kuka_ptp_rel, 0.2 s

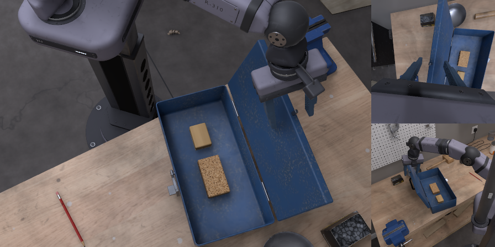R joints -78 49 45 -2 67 47, 202 625 294, 10 31 -95, 54 -81 -21, 72. Torso joints 936. Camera 555 494 1037, -34 -11 -94, -30 95 0

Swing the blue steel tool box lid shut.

PTP_REL {A1 -0.03, A2 0.53, A3 -0.58, A4 -0.16, A5 0.09, A6 0.57}
GRIP(34.1)
